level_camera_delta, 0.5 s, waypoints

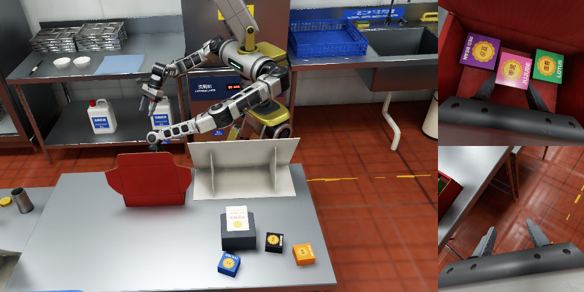R -396 913 1476, -38 84 -39, -71 0 71, 63. L -302 1040 1079, 0 86 -51, -100 0 -1, 59. Base. Camera 1867, -3 61 79, 100 5 0

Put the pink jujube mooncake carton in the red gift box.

R500501500500500500500 L500499499500500500515 B500500500
